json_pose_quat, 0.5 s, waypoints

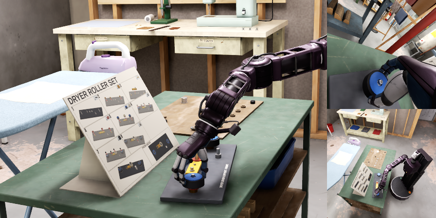R 643 126 54, 0 0 -100, 96 26 0, 50, tips 13 7 105, 20 70 105, 5 70 105, -9 36 47, -18 35 43. Base. Camera 984 1396 609, -20 -94 -27, -97 22 -5
{"arm": {"position": [0.643, 0.126, 0.054], "rotation": [0.001, 0.607, 0.795, 0.001], "gripper": 0.050, "thumb": [0.013, 0.007, 0.105], "index": [0.020, 0.070, 0.105], "middle": [0.005, 0.070, 0.105], "ring": [-0.009, 0.036, 0.047], "little": [-0.018, 0.035, 0.043]}, "base": [0.000, 0.000, 0.000]}

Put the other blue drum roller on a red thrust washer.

{"arm": {"position": [0.643, 0.126, 0.050], "gripper": 0.037, "thumb": [0.014, 0.007, 0.105], "index": [0.020, 0.069, 0.105], "middle": [0.005, 0.069, 0.105], "ring": [-0.009, 0.036, 0.046]}}
